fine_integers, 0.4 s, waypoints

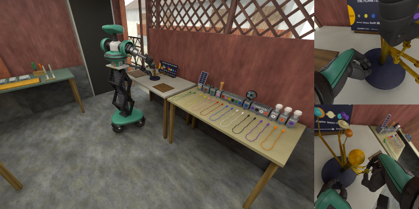R 420 -258 977, -1 0 -100, 22 -98 -1, 5, tips 18 33 106, 19 60 108, 7 44 64, -10 41 58, -22 41 52. L 454 -199 841, 14 -52 -84, -97 -26 0, 6, tips 15 -36 124, 24 -57 125, 6 -57 125, -10 -41 66, -22 -39 60. Base. Camera -1255 -1616 1659, 68 51 -53, 60 -80 -1
42029,-25802,97682,-31177,-3427,128,451,1799,3264,10596,1856,5990,10795,654,4440,6438,-1001,4136,5776,-2181,4127,5211,45425,-19879,84064,21618,-16632,6261,609,1483,-3622,12425,2380,-5725,12542,639,-5736,12548,-978,-4066,6618,-2156,-3920,5963,0,0,0

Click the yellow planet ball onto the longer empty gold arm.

42345,-25731,96911,-31170,-3426,153,97,1749,3355,10445,1834,5651,10602,654,4463,6505,-1046,4088,5853,-2147,4130,5198,45311,-19602,82748,21706,-16555,6028,1228,1534,-3608,12499,2406,-5703,12602,542,-6929,13046,-979,-4067,6627,-2118,-3921,6010,2,3,1
